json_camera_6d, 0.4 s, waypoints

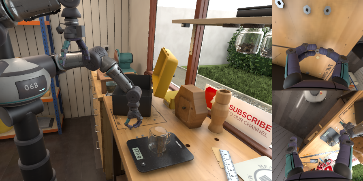R -186 -96 511, -3 93 37, 46 -31 83, 83, tips 0 -50 96, 8 49 97, -8 49 97. L -14 175 781, -3 93 37, -90 13 -41, 5, tips 0 8 84, 8 -7 84, -8 -8 85. Camera 462, 3 -93 -37
{"right": {"position": [-0.186, -0.096, 0.511], "rotation": [-0.888, -0.194, 0.417, 0.459, -0.315, 0.831], "gripper": 0.083, "thumb": [0.000, -0.050, 0.096], "index": [0.008, 0.049, 0.097], "middle": [-0.008, 0.049, 0.097]}, "left": {"position": [-0.014, 0.175, 0.781], "rotation": [0.428, 0.346, -0.835, -0.903, 0.129, -0.410], "gripper": 0.005, "thumb": [0.000, 0.008, 0.084], "index": [0.008, -0.007, 0.084], "middle": [-0.008, -0.008, 0.085]}}

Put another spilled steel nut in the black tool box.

{"right": {"position": [-0.187, -0.096, 0.511], "rotation": [-0.888, -0.194, 0.417, 0.459, -0.315, 0.831], "gripper": 0.083, "thumb": [0.000, -0.050, 0.096], "index": [0.008, 0.049, 0.097], "middle": [-0.008, 0.049, 0.097]}, "left": {"position": [-0.013, 0.089, 0.794], "rotation": [0.419, 0.346, -0.839, -0.907, 0.125, -0.401], "gripper": 0.001, "thumb": [0.000, 0.007, 0.083], "index": [0.008, -0.006, 0.084], "middle": [-0.008, -0.007, 0.084]}}
